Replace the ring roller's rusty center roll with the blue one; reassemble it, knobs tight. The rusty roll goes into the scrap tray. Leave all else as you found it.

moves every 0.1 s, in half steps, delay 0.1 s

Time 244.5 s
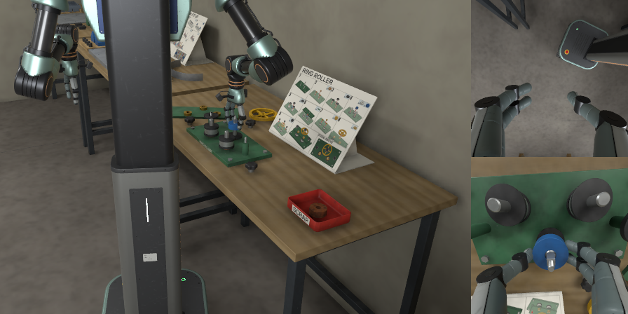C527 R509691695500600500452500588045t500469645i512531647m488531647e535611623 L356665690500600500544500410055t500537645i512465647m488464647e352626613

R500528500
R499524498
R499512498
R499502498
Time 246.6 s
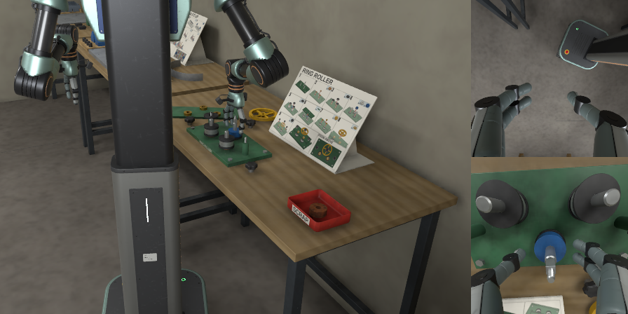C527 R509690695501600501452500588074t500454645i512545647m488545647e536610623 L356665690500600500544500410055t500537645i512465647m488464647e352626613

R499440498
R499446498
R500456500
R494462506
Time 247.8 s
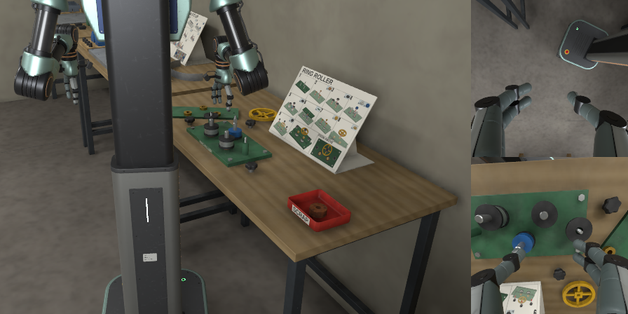C527 R493676713500600500452500588074t500454645i512545647m488545647e508629637 L356665690500600500544500410055t500537645i512465647m488464647e353626613

R459516544
R475508528
R487504514
R496500505
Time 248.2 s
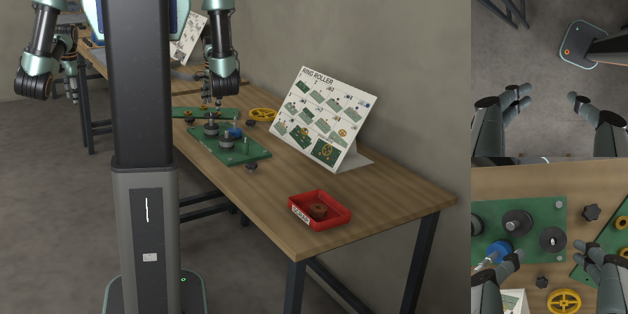C527 R484680722501600500452500588074t500454645i512545647m488545647e496632644 L356665690500600500544500410055t500537645i512465647m488464647e353626613

hold
R501500497
hold
hold
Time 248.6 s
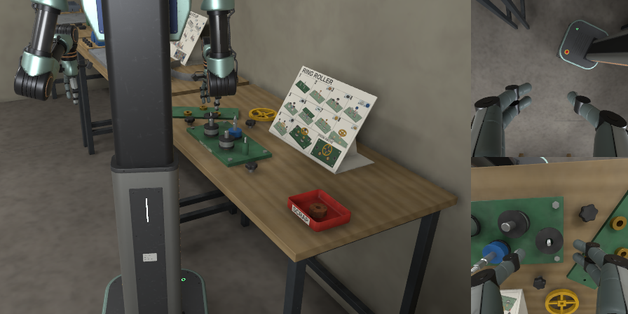C527 R484680722501600501452500588074t500454645i512545647m488545647e495632644 L356665690500600500544500410055t500537645i512465647m488464647e353626613

hold
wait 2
R502498496
hold
hold
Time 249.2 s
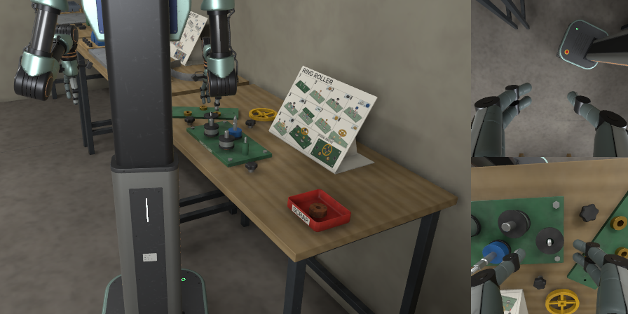C527 R484680722501600501452500588074t500454645i512545647m488545647e496632644 L356665690500600500544500410055t500537645i512465647m488464647e352626613

R502500499
R502514499498500501500
R499530498
R499538498499502503500
R501538497
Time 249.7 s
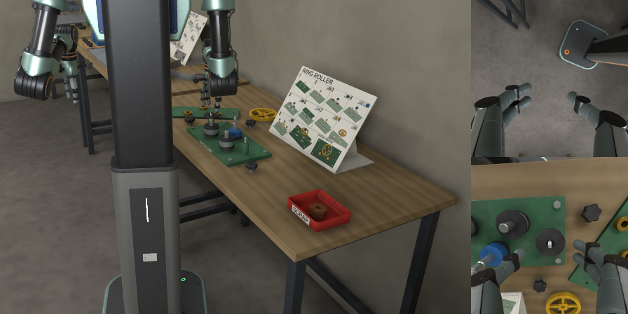C527 R484683722500600500452500588074t500454645i512545647m488545647e496632644 L356665690500600500544500410055t500537645i512465647m488464647e352626613

R502532499500500500500
R502524499
R501512497
R501504497
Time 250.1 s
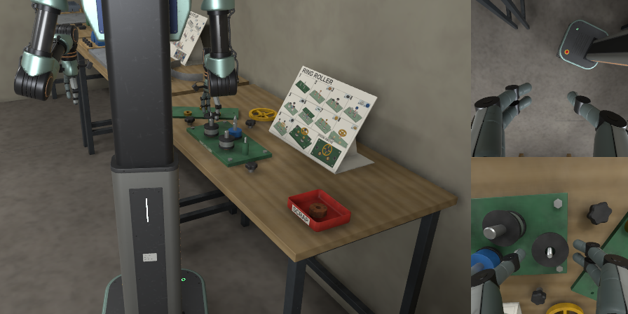C527 R484691722499600499452500588074t500454645i512545647m488545647e496632644 L356665690500600500544500410055t500537645i512465647m488464647e352626613

R499500498
hold
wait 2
Rt500505500i500495500m500495500
hold
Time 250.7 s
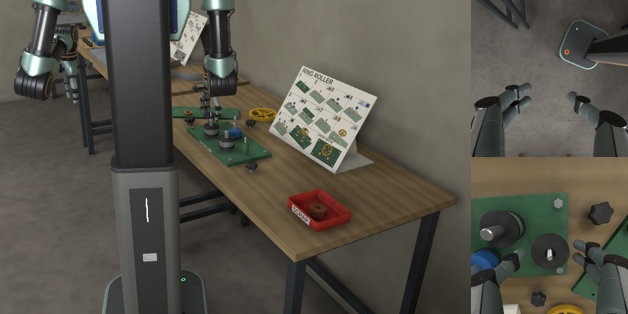C527 R484692722499600499452500588074t500454645i512545647m488545647e495632644 L356665690500600500544500410055t500537645i512465647m488464647e352626613

Rt500505500i500495500
Rt500505500i500495500m500495500
Rt500505500i500495500m500495500
Rt500505500i500495500m500495500
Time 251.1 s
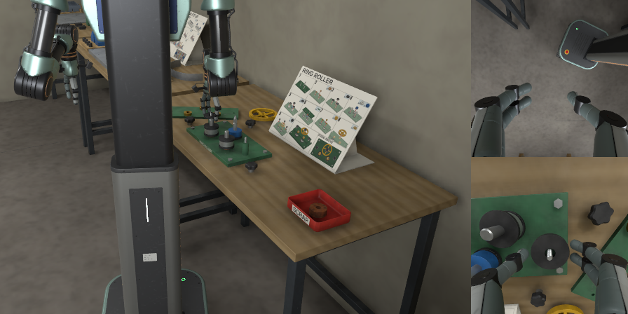C527 R484692722499600499452500588063t500460645i512539647m488540647e495632644 L356665690500600500544500410055t500537645i512465647m488464647e352626613

Rt500505500i500495500m500495500
Rt500501500i500495500m500495500
Ri500499500m500499500
Rt500510498i500493498m500493498
Rt500521495i500486497m500486497
Rt500527492i500481495m500481495
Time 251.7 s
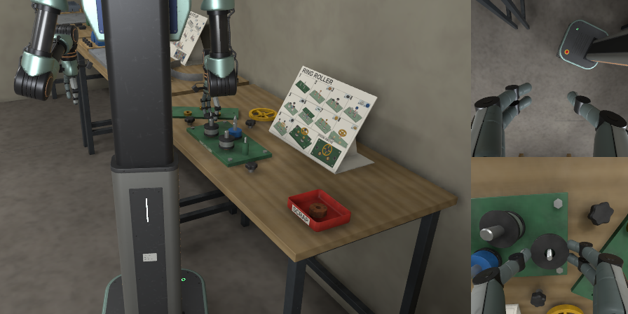C527 R484692722499600499452500588053t500464645i512534646m488534647e495632644 L356665690500600500544500410055t500537645i512465647m488464647e352626613

R501490497
R501474497t500526492i500479495m500479495
R502462499
R502460499t500526493
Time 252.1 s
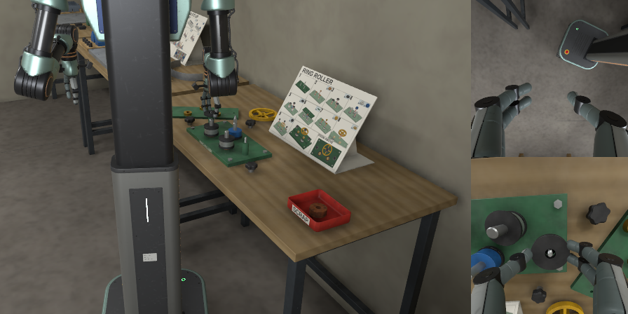C527 R484688722499600499452500588051t500466645i512533646m488534646e496632643 L356665690500600500544500410055t500537645i512465647m488464647e352626613

R504454495
R509446488
R524448473
R544464452
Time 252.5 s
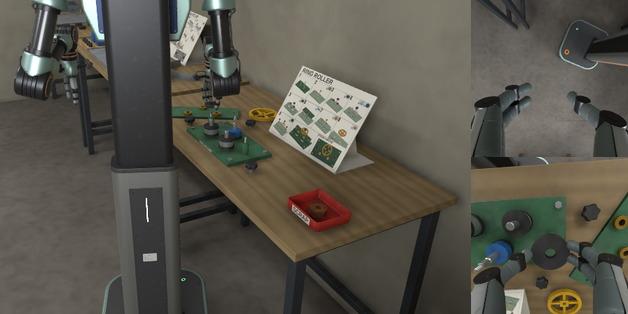C527 R487677719500600500452500588051t500466645i512533646m488534646e501631642 L356665690500600500544500410055t500537645i512465647m488464647e352626613

R562480435
R569498426
R567506427
R560508431
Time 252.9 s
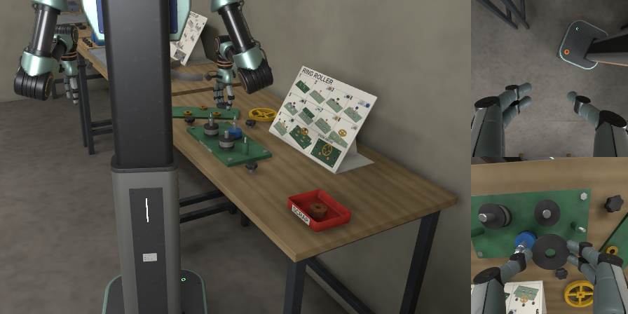C527 R499675706500600500452500588051t500466645i512533646m488534646e522623633 L356665690500600500544500410055t500537645i512465647m488464647e352626613

R545504446
R532502463500498500500
R516500479
R506500490
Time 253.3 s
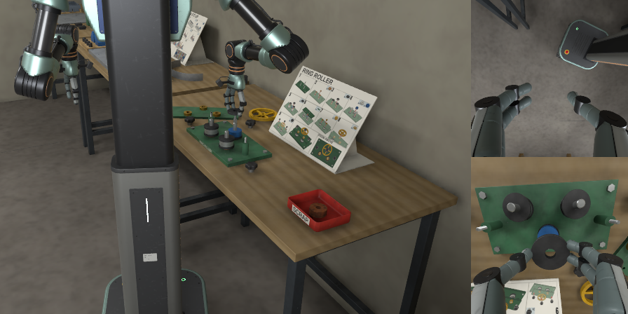C527 R509677696500600500452500588051t500466645i512533646m488534646e547603629 L357665690500600500544500410055t500537645i512465647m488464647e352626613

hold
hold
hold
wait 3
R498496501
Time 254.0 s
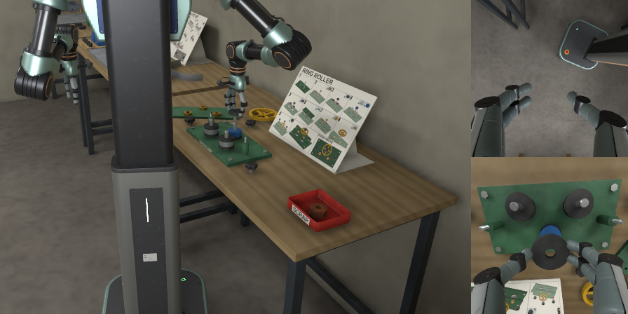C527 R509677695499600500452500588051t500466645i512533646m488534646e549600629 L356665690500600500544500410055t500537645i512465647m488464647e352626613

hold
R497498499
hold
hold
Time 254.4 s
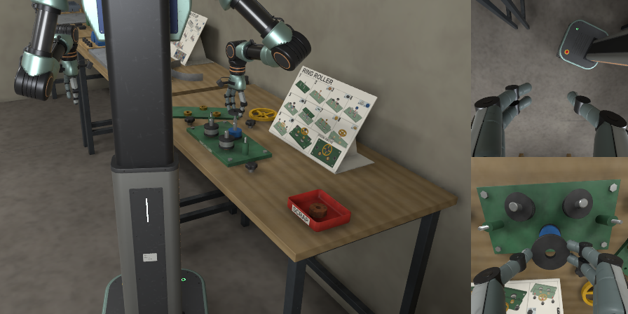C527 R509677695499600500452500588051t500466645i512533646m488534646e549600629 L356665690500600500544500410055t500537645i512465647m488464647e353626613

R499502498
R496508498500502500500
R496512498
R498516497
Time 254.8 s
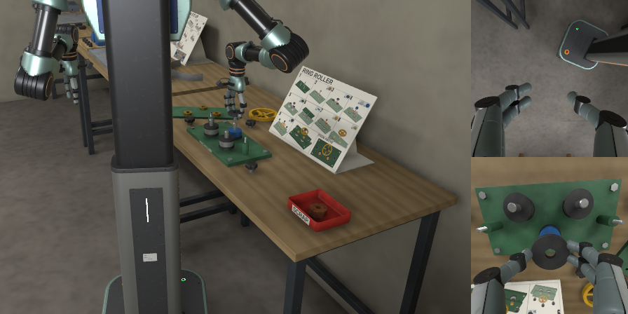C527 R509678695499600500452500588051t500466645i512533646m488534646e547602628 L356665690500600500544500410055t500537645i512465647m488464647e353626613

R499522498
R500526500
R499530498
R499532498
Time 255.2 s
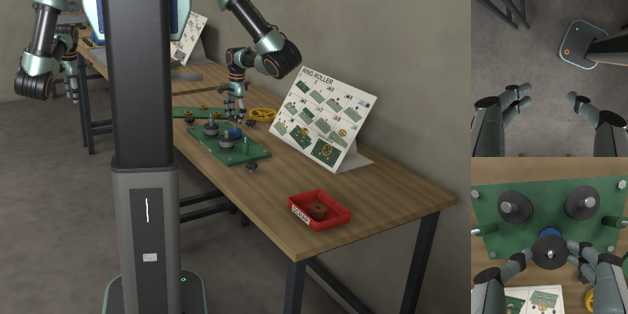C527 R509684695499600499452500588051t500466645i512533646m488534646e542606625 L356665690500600500544500410055t500537645i512465647m488464647e353626613

R497534499
R500532500
R500528500
R499522498
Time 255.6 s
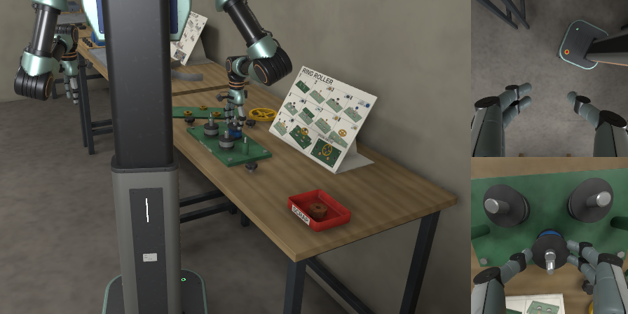C527 R509692695499600499452500588051t500466645i512533646m488534646e535611623 L356665690500600500544500410055t500537645i512465647m488464647e353626613

R499512498
R499504498
hold
hold
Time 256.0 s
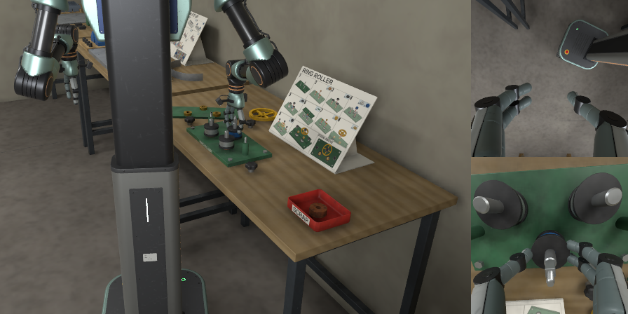C527 R508694695499600500452500588051t500466645i512533646m488534646e532613623 L356665690500600500544500410055t500537645i512465647m488464647e352626613

Rt500520495i500485497m500484497
Rt500507499i500495499m500495499
Rt500499500i500501500m500501500
Rt500498500i500502500m500502500
Rt500497500i500503500m500503500
R500500500t500496500i500504500m500504500
Rt500488500i500511500m500511500
Rt500481500i500519500m500518500
Rt500478500i500524500m500523500
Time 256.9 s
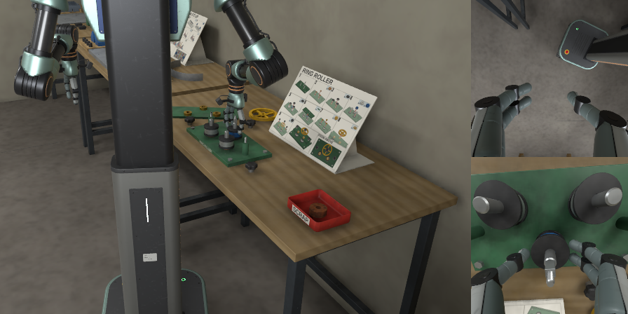C527 R508694695499600500452500588065t500458645i512540646m488540647e532613623 L356665690500600500544500410055t500537645i512465647m488464647e352626613

Rt500474500i500526500m500526500
Ri500515500m500515500
Rt500490500i500510499m500511499
Rt500496500
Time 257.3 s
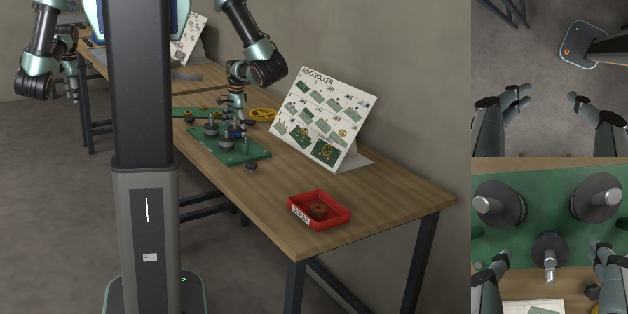C527 R508694695499600500452500588124t500428646i512569647m488569647e532613623 L356665690500600500544500410055t500537645i512465647m488464647e352626613

Rt500499500i500503500
R499494498
R499476498
R500456500
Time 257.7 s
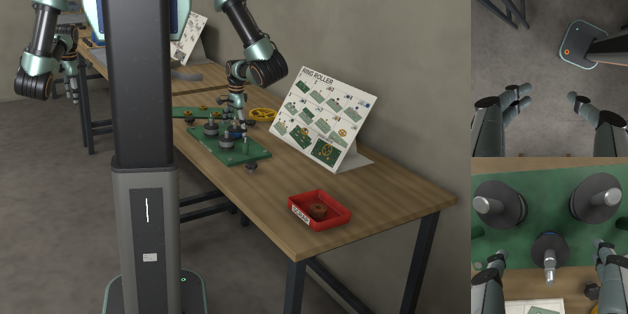C527 R508694695499600500452500588126t500425646i512574646m488574646e532613623 L356665690500600500544500410055t500537645i512465647m488464647e352626613

R502444499
R501438497
R500440500
R499448503
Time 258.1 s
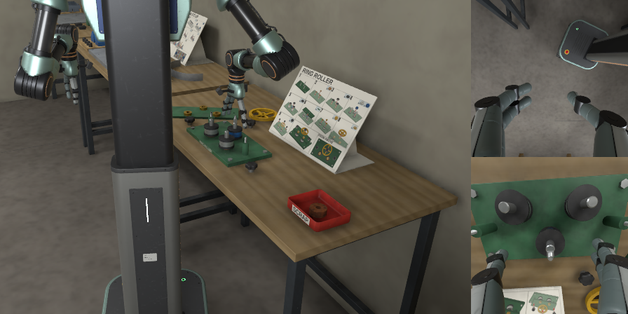C527 R509683695500600500452500588126t500425646i512574647m488574646e542606625 L356665690500600500544500410055t500537645i512465647m488464647e352626613

R494452510498502501500
R487460521500504500500
R477480545500510500500
R469504563500514500500
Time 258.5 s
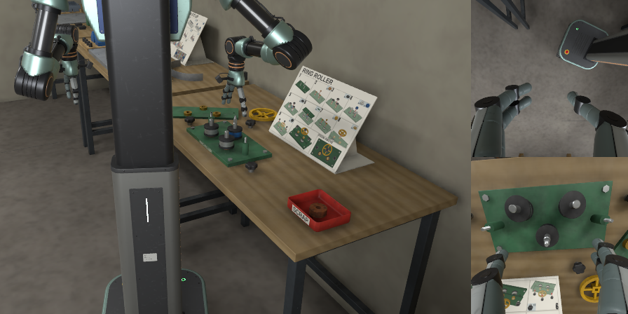C527 R507672698499600500454500589126t500425646i512574647m488574646e550601632 L357665690500600500544500410055t500537645i512465647m488464647e352626613

R462516575500514500500
R458520584499516498500
R457522589501518497500
R457522589502518499500
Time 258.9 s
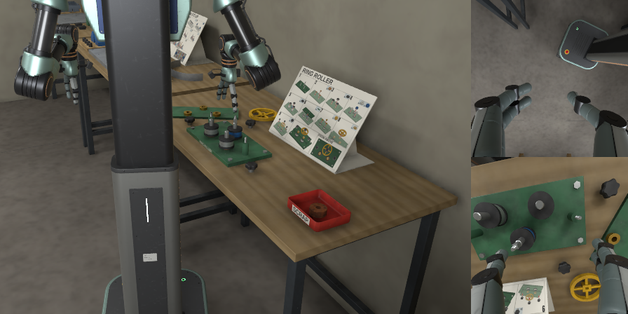C527 R500675714499600499464501593126t500425646i512574647m488574646e524623639 L356665690500600500544500410055t500537645i512465647m488464647e353626613

R457522589502520499500
R456522592502520499500
R456522592502518499500
R456524592502518499500
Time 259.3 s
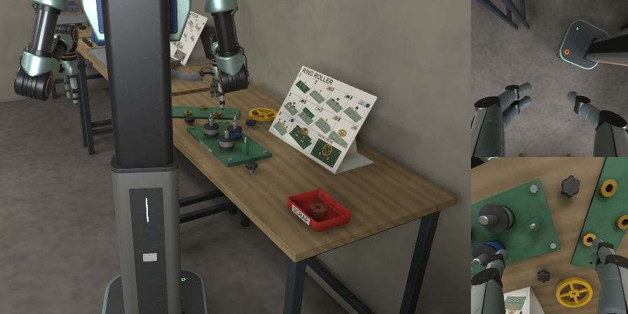C527 R490681734500600499478501598126t500425646i512574647m488574646e502631657 L356665690500600500544500410055t500537645i512465647m488464647e353626613

R458524588502520499500
R458522588503518501500
R459522586503518501500
R463528581502518499500
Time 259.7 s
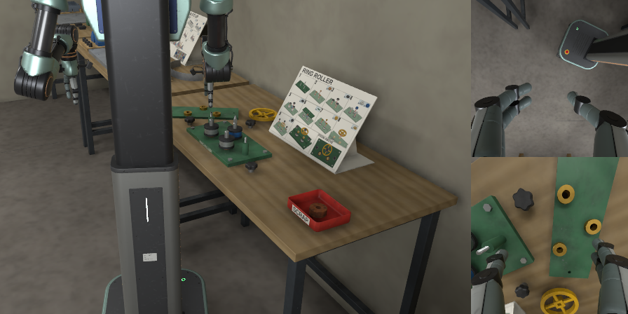C527 R480686755500600499492501600126t500425646i512574647m488574646e490629676 L356665690500600500544500410055t500537645i512465647m488464647e353626613

R470532561502512499500
R484536532503506501500
R494530510503504501500
R500514500
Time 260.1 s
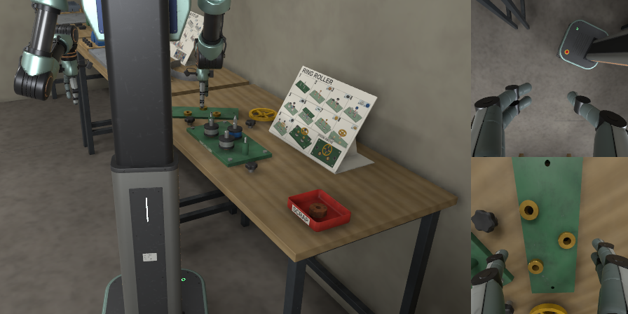C527 R473694769500600499502501600126t500425646i512574647m488574646e484622691 L356665690500600500544500410055t500537645i512465647m488464647e352626612

R502502499
hold
hold
hold
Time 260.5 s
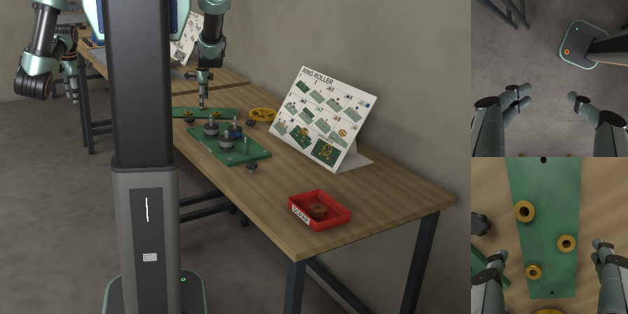C527 R473696769500600500503500600126t500425646i512574647m488574646e483622692 L356665690500600500544500410055t500537645i512465647m488464647e352626612

hold
R502498496
hold
R502498496
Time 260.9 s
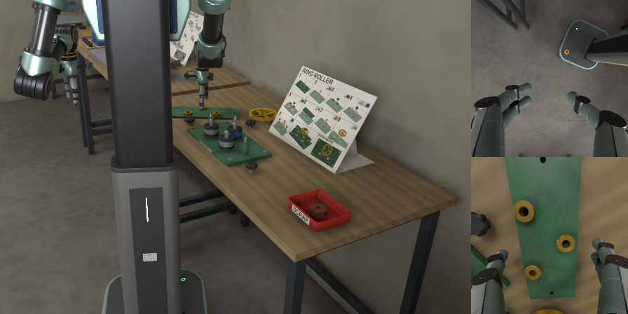C527 R473696769500600500503500600126t500425646i512574647m488574646e484622692 L356665690500600500544500410055t500537645i512465647m488464647e352626612

R502498496
hold
hold
R498514497
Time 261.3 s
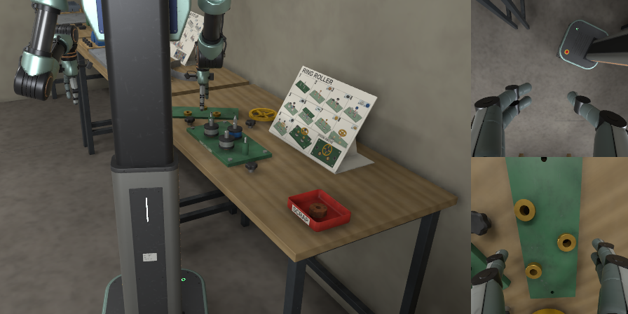C527 R474696769500600500503500600126t500425646i512574647m488574646e484622691 L356665690500600500544500410055t500537645i512465647m488464647e352626612

R498530497500498500500
R500538496
R501538497
R502532499
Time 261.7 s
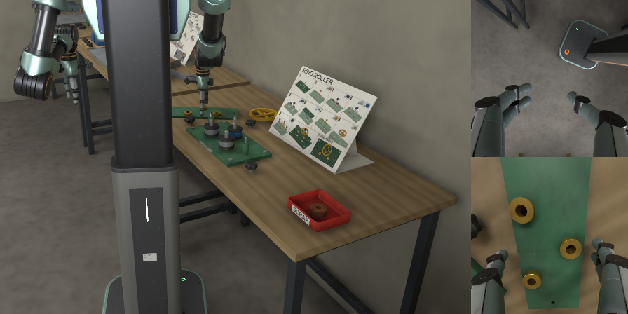C527 R473703768500600500502500600126t500425646i512574647m488574646e483621693 L356665690500600500544500410055t500537645i512465647m488464647e352626612

R502524499
R501512497
R501504497
hold
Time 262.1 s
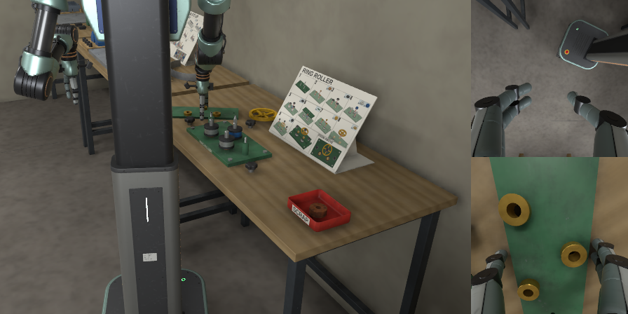C527 R473707769500600500502500600126t500425645i512574647m488574646e483620695 L356665690500600500544500410055t500537645i512465647m488464647e352626612

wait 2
Rt500505500i500495500m500494500
hold
Rt500506500i500495500m500494500
Rt500506501i500494501m500494501
